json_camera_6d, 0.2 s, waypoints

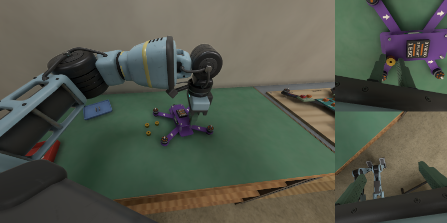R 395 118 143, 0 72 69, 95 22 -24, 110. L 93 28 423, 0 73 68, 1 -68 73, 25. Base. Head 19 44. Camera 389, 0 -72 -69
{"right": {"position": [0.395, 0.118, 0.143], "rotation": [0.325, -0.652, 0.685, 0.946, 0.224, -0.236], "gripper": 0.110}, "left": {"position": [0.093, 0.028, 0.423], "rotation": [-1.000, -0.003, 0.009, 0.008, -0.684, 0.730], "gripper": 0.025}, "base": [0.000, 0.000, 0.000], "head": [0.332, 0.761]}

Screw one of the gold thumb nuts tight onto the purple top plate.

{"right": {"position": [0.395, 0.118, 0.143], "rotation": [0.325, -0.652, 0.685, 0.946, 0.224, -0.236], "gripper": 0.110}, "left": {"position": [0.093, 0.027, 0.422], "rotation": [-0.876, 0.332, -0.350, -0.483, -0.598, 0.640], "gripper": 0.025}, "base": [0.000, 0.000, 0.000], "head": [0.331, 0.761]}
